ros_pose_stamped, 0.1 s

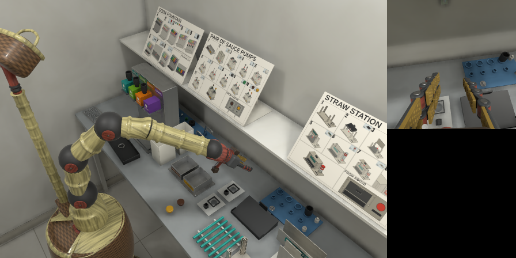R 697 -340 253, 68 -8 -73, -12 -99 -1, 46. Base. Camera -140 -1033 1398, 46 60 -65, 78 -62 -2
pose: {position: {x: 0.6971, y: -0.3398, z: 0.2529}, orientation: {x: 0.927, y: -0.058, z: 0.369, w: 0.019}}
gripper: {position: 0.0460}
base: {forward: 0.0000, left: 0.0000, turn_left: 0.000}

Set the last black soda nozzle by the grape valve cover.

pose: {position: {x: 0.7288, y: -0.3948, z: 0.2256}, orientation: {x: 0.920, y: -0.072, z: 0.384, w: 0.031}}
base: {forward: 0.0000, left: 0.0001, turn_left: 0.000}
